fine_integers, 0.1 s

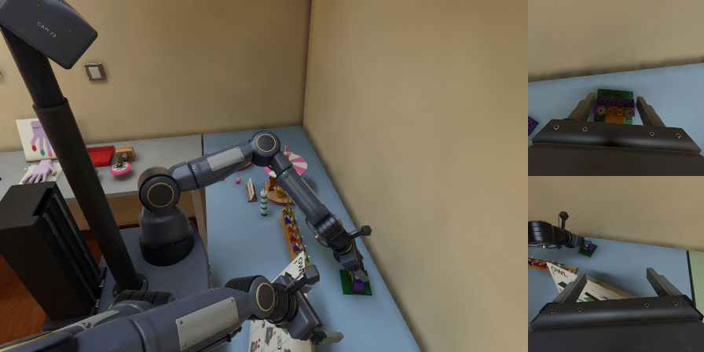R 413 -216 338, 68 18 -71, 25 -97 0, 110. L 665 43 85, 56 -13 -82, -22 -97 0, 76. Base. Camera 236 -565 987, 14 78 -61, 98 -18 -1
41311,-21650,33800,-27906,-3602,-11574,11000,66491,4304,8537,29120,-3300,9239,7553,0,0,0

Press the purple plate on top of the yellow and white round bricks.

41335,-21652,33787,-27922,-3615,-11575,11000,66502,4282,8551,29121,-3300,9235,7553,0,12,0
